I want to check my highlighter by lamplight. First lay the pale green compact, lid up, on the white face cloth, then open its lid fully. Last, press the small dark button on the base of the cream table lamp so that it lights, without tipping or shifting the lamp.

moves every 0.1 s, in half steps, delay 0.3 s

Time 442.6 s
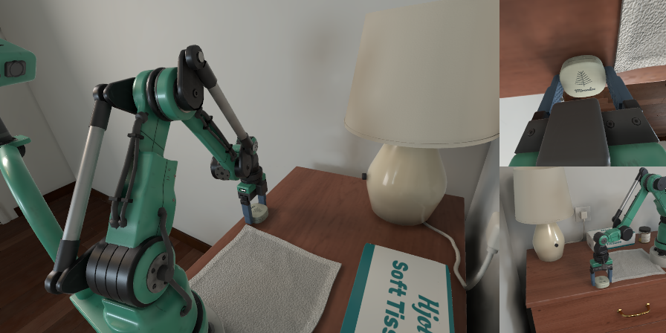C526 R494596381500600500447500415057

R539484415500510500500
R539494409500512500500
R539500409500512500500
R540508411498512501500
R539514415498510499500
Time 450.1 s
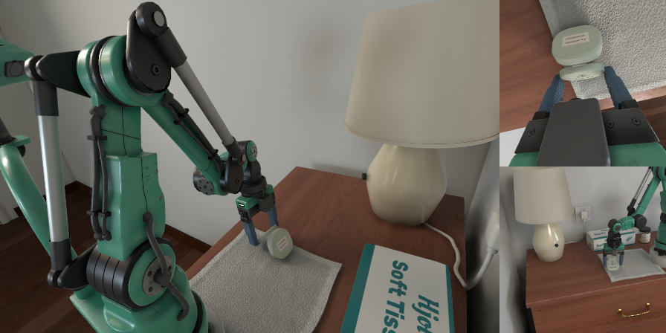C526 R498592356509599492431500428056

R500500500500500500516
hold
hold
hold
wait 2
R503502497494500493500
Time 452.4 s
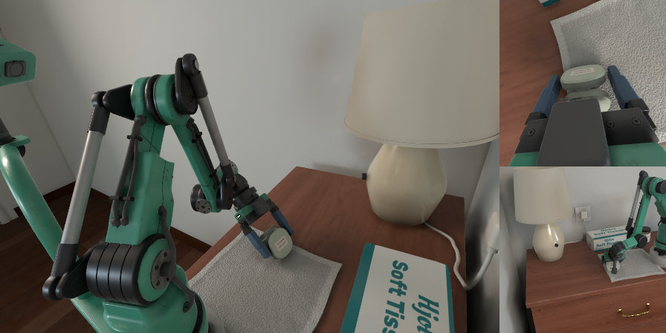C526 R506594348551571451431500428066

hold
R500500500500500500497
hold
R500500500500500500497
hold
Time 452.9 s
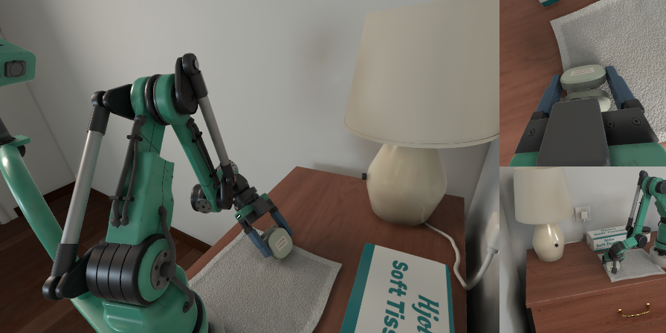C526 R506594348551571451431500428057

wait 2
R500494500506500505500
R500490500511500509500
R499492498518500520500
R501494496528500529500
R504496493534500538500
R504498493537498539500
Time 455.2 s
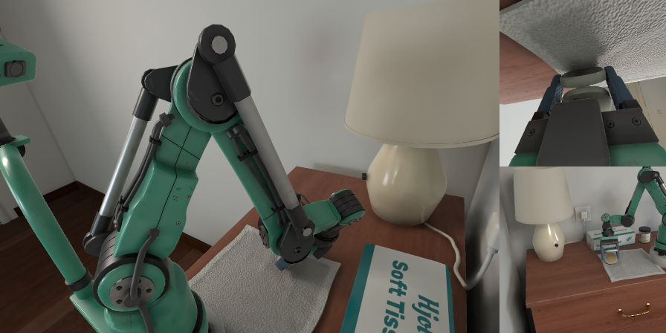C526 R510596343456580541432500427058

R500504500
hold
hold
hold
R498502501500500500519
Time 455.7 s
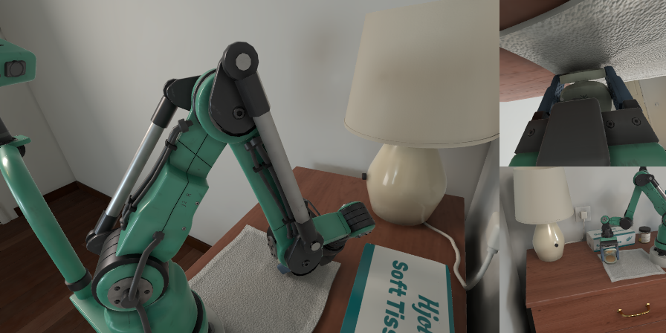C526 R511597342455579542432500427057

hold
hold
R500502500
hold
hold
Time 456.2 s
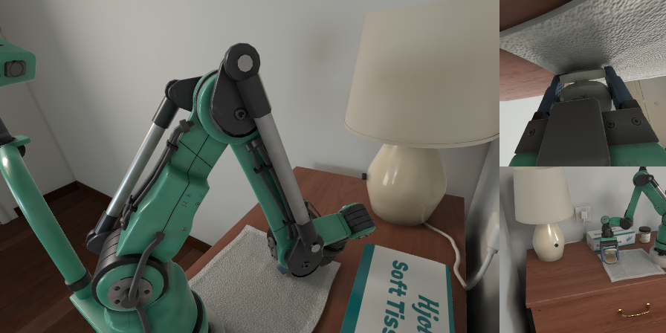C526 R510597342455578543432501427067

R498500501498500499500
R495494504488500489500
R492486509478500475500
R487476512466500462500
R485470513457500454500
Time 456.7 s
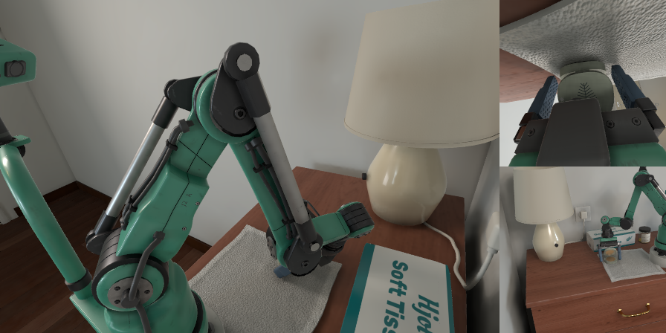C526 R510597343457581540432500427076

R483468513454498451500
R484466515456496451492
R485468513458484456500
R486472510459466466480
R492484507464450484500
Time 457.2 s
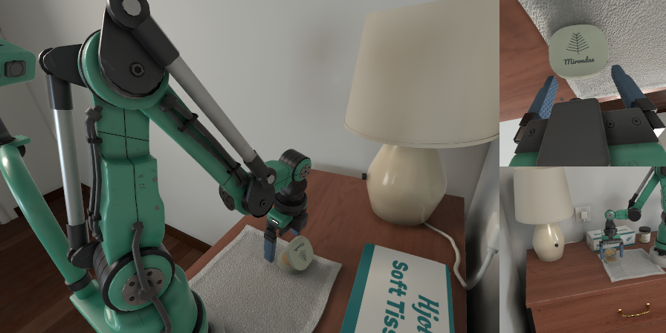C526 R506589346494600505433499426076

R495492504468438497487
R496498501470434505500
R496498499470432505487
R498496501470432505500
R499496502471432507488
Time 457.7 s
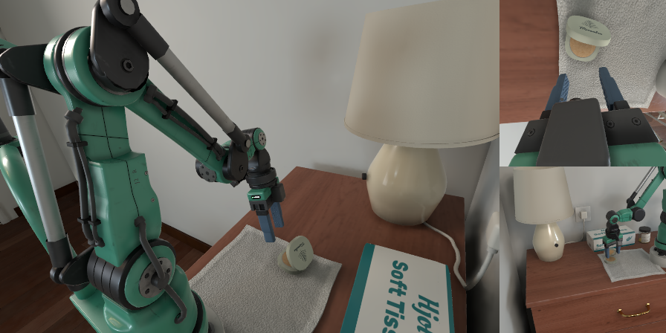C526 R504585348514596476472481406043

R499498502471434507500
R499496502468432505490
R499496502470436505500
R499496502473438506494
R499498504478450504500
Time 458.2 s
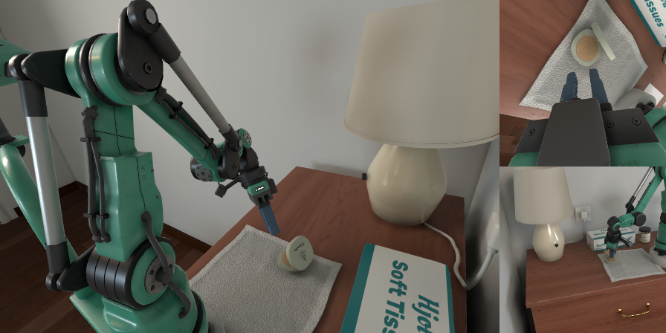C526 R503584348529588463531455416006

R499498504484464503500
R501498502492482502500
R500500500
R500500500500500500500
hold
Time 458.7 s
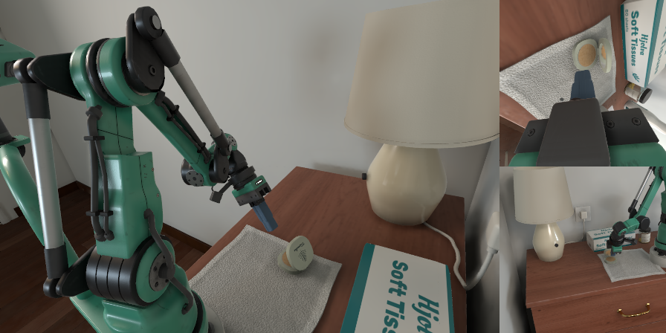C526 R503583349541583462561444444000

R501502498
R508512491500502500500
R515522487500506500500
R520528482500508500500
R519532480500508500500
R519532480500506500500
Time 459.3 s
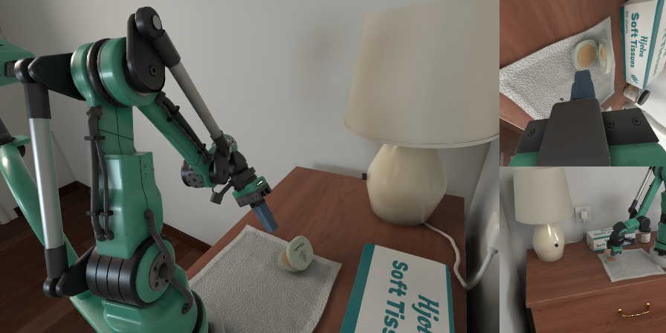C526 R504585348541583462561444443000

R518530484500506500500
R513526488
R508520493500502500513
R503512497
hold
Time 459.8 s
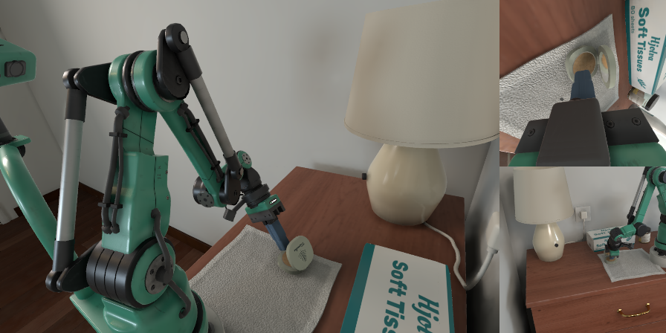C526 R509593343538583459557444439000

hold
hold
hold
R500506500501500502510
R503504497
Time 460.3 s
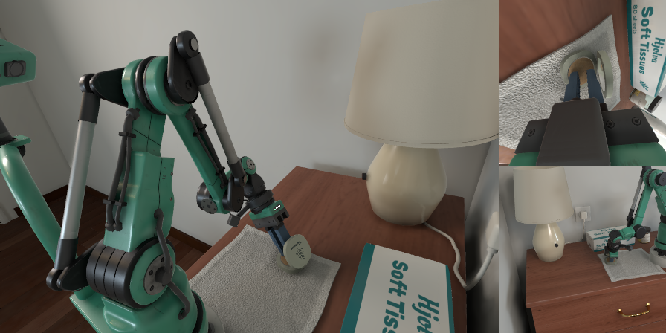C526 R510594342539583459556444439011

R507504494501500502511
R507502494
R505504494502500499509
R507502494
R505504494501500502509
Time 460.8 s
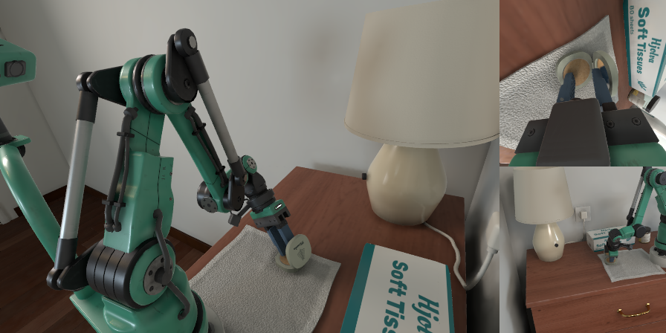C526 R511593342538583459556444439027

R507502494501500502500
R507504494503500503509
R507504494503500503500
R505504494506498505506
R507504494506500507500
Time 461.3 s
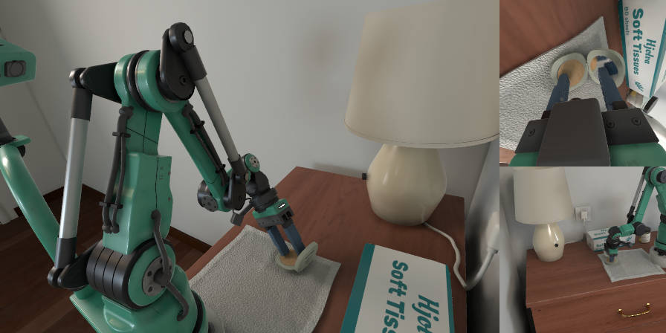C526 R512592340538583459556445439047

R507506494509500508505
R506506492509500508500
R507506494509500508500
R507506494509500508500
R505506494508500506500
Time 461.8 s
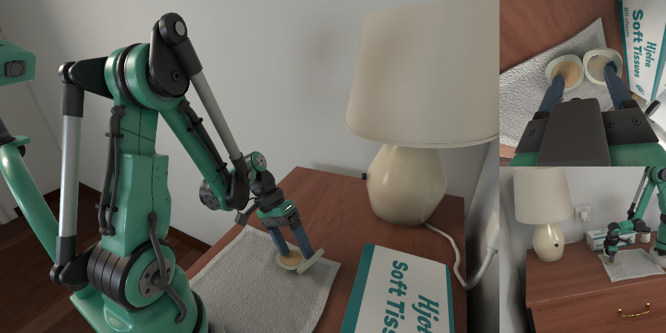C526 R513592339532588465560453436057

R503506497506500505500
R501504498503500503500
R495490506
R489478512
R484470515
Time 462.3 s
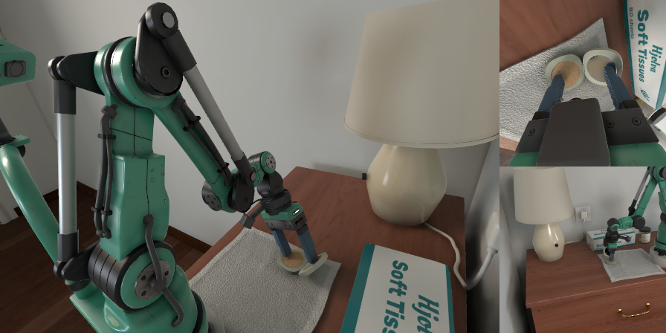C526 R514592338527592472563461433057

R486470515
R490480509
R497494503501500502500
hold
hold
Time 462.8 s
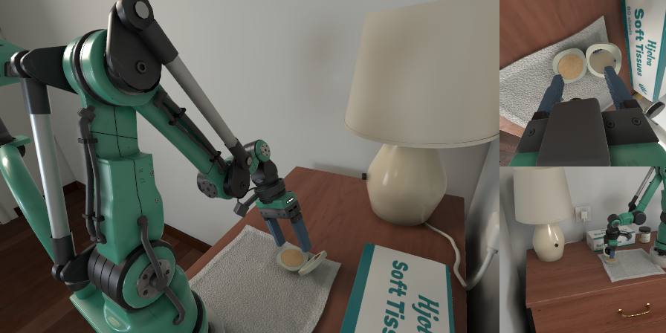C526 R511586341527592472563461432057

R500478508503500497496
R504456522510502491479
R518450540522506477500
R536458558535510462465
R549468565543512456500
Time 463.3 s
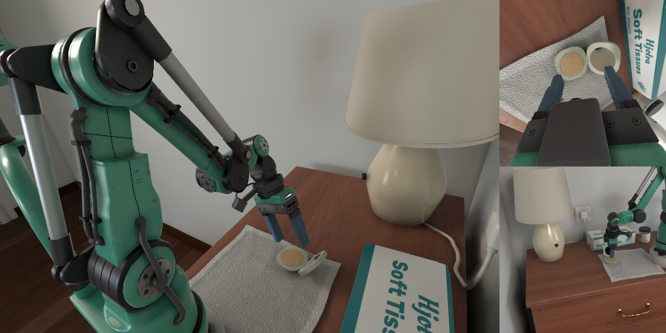C526 R511583342527592474562462432057

R556476567545512455490
R562484567545512455500
R569488571544512453497
R578494573544510453500
R587498574544510453495
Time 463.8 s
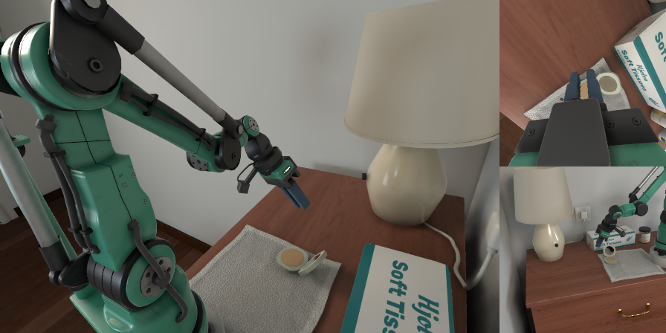C526 R523574358557582499542470415009

R587502568540510459500
R579506562535510464500
R562508546527508473500
R543506531518504482500
R523504514508502491500
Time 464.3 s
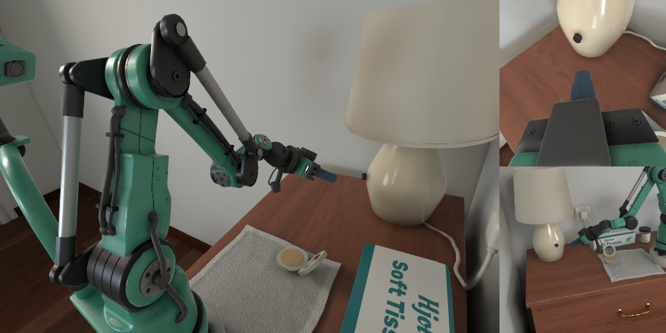C526 R544573376585550518526492404000

hold
R502500499
hold
R502502499
R510514497
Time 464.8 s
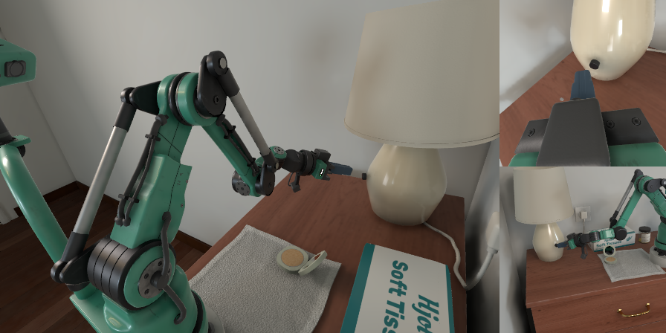C526 R552574382590538521522500403000

R517526495
R520524496
R520516496
R520508496
R516502497
hold
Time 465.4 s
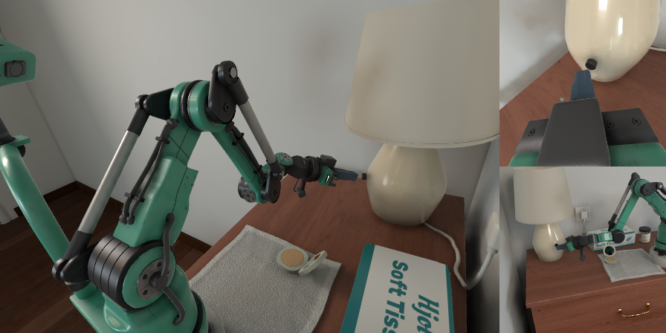C526 R556578381590538520522500402000

hold
hold
R487496500
R468492499499500498526
R453482497
R443472498500500500540
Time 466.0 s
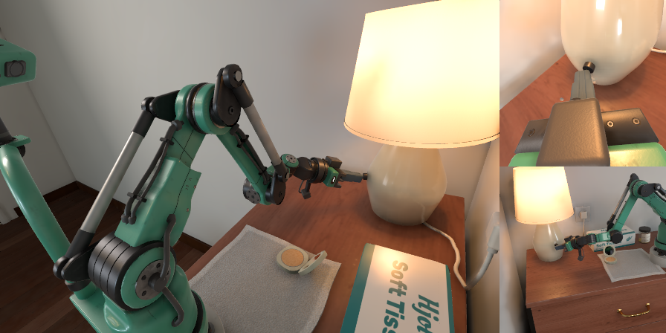C526 R556578381590538521522500403000

R441466499500500500540
R446466500500500500540
R456470501502500499536
R469478501
R483490499
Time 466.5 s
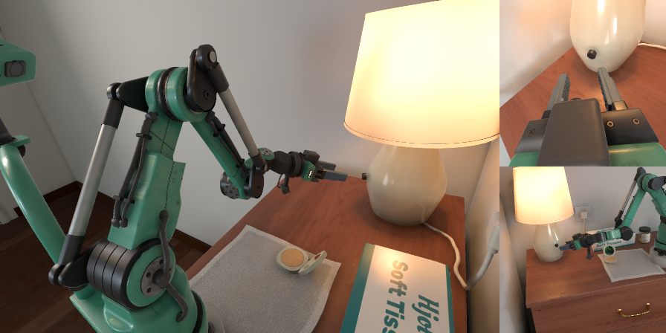C526 R542571380590538520522500403060

hold
hold
hold
hold
hold
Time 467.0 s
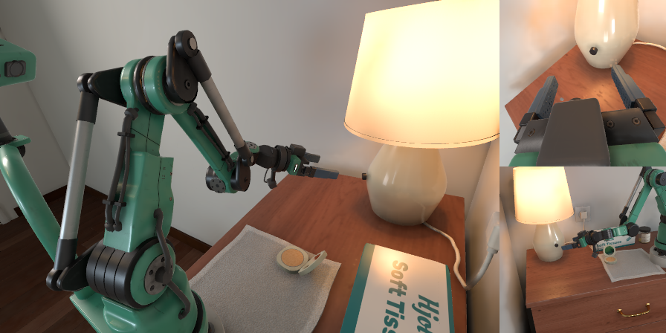C526 R538568380590537521522500403076

hold
hold
hold
hold
hold
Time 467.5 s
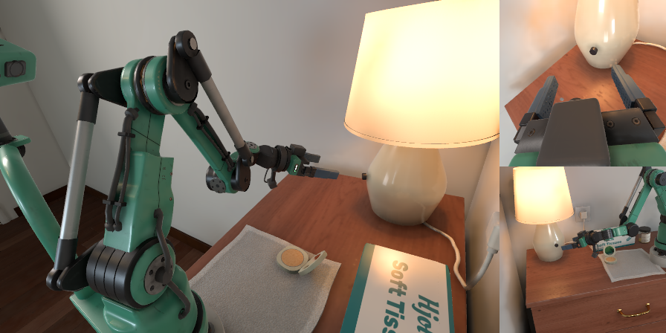C526 R538568380590537521522500403076

hold
hold
hold
hold
hold
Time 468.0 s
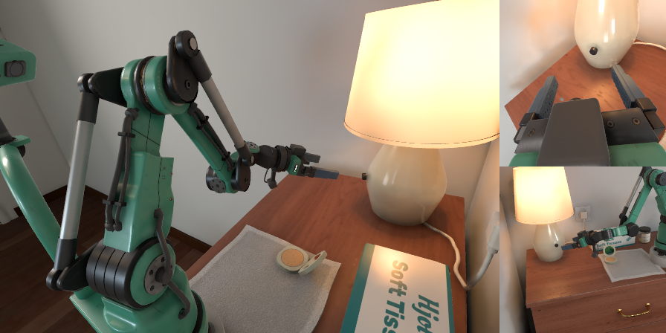C526 R538568380590537521522500403076

done
